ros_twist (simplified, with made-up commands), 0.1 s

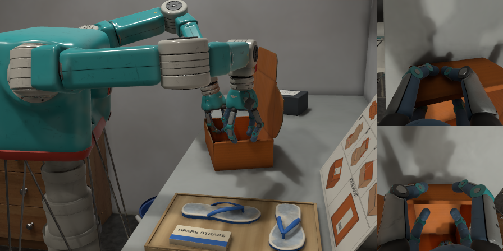R 510 -109 104, 0 -1 -100, -74 67 0, 56, tips 0 -34 123, 34 0 123, 0 35 123, -35 0 123. L 479 143 42, 21 0 -98, 68 72 15, 10, tips 0 11 123, 12 0 122, 0 -12 123, -12 0 122. Base. Camera 353 -1105 447, 2 96 -30, 100 -3 -4

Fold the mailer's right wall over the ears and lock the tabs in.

right_twist: {linear: {x: -0.001, y: -0.006, z: -0.062}, angular: {x: 0.00, y: 0.00, z: 0.00}}
right_gripper: {position: 0.056}
right_thumb: {thumb_x: 0.000, thumb_y: 0.000, thumb_z: 0.000}
right_index: {index_x: 0.000, index_y: 0.000, index_z: 0.000}
right_middle: {middle_x: 0.000, middle_y: 0.000, middle_z: 0.000}
right_ring: {ring_x: 0.000, ring_y: 0.000, ring_z: 0.000}
left_twist: {linear: {x: 0.000, y: 0.000, z: 0.000}, angular: {x: 0.00, y: 0.00, z: 0.00}}
left_gripper: {position: 0.000}
left_thumb: {thumb_x: 0.000, thumb_y: 0.000, thumb_z: 0.000}
left_index: {index_x: 0.000, index_y: 0.000, index_z: 0.000}
left_middle: {middle_x: 0.000, middle_y: 0.000, middle_z: 0.000}
left_ring: {ring_x: 0.000, ring_y: 0.010, ring_z: -0.002}
cmd_vel: {linear: {x: 0.000, y: 0.000}, angular: {z: 0.00}}
